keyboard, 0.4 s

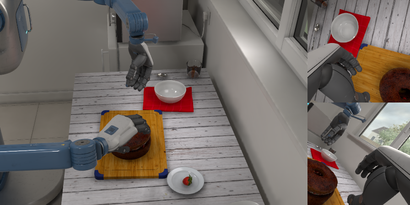R -71 956 1128, 41 77 49, 43 -64 64, 64, tips 21 24 176, 30 109 178, 6 109 178, -18 110 173, -39 113 155. L -72 935 1467, -36 79 -50, -47 -61 -63, 64, tips 21 -24 176, 30 -109 178, 6 -109 178, -18 -110 173, -39 -112 155. Camera 1145, 1 57 82, 100 -1 0

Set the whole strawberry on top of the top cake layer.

R> d38 f3 s15 k8 q4 j5 L> a15 r18 w40 i6 e7 l5 x1
